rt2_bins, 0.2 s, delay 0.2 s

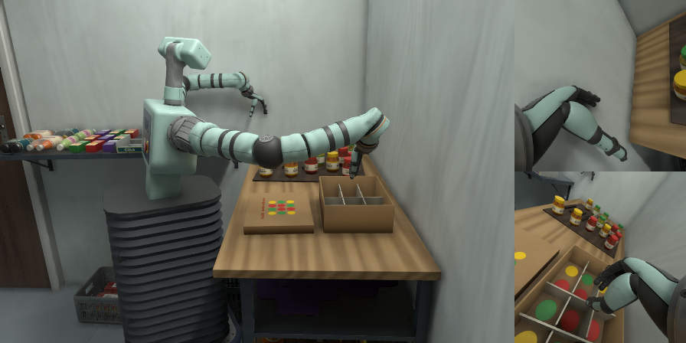R 507 -480 144, -20 10 -98, 58 81 -3, 23, tips 12 21 104, 18 57 105, 3 57 105. L 542 421 192, 0 0 -100, -94 -34 0, 81, tips 13 10 103, 18 -89 104, 3 -89 105. Base. Camera -169 -1490 546, 32 89 -31, 93 -35 -4

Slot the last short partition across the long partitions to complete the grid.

0 144 180 119 108 163 95 182 128 128 128 128 128 128 128 128 128 128 128 128 128 128 128 0 128 128 128 128 128 128 128 128 128 128 128 128
